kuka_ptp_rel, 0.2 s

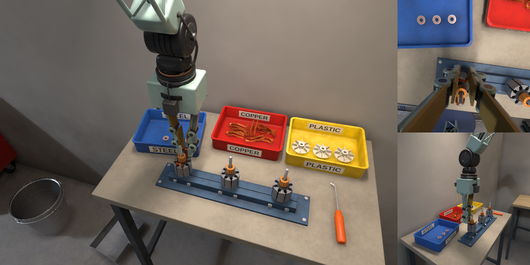R joints 19 44 104 0 32 -2, 759 -255 114, 0 0 -100, -31 -95 0, 17. Torso joints 210. Base. Camera 212 -343 701, 72 6 -69, 3 -100 -6

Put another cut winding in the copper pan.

PTP_REL {A1 -0.02, A2 -0.94, A3 -0.10, A4 -0.02, A5 1.01, A6 0.04}
GRIP(0.0)
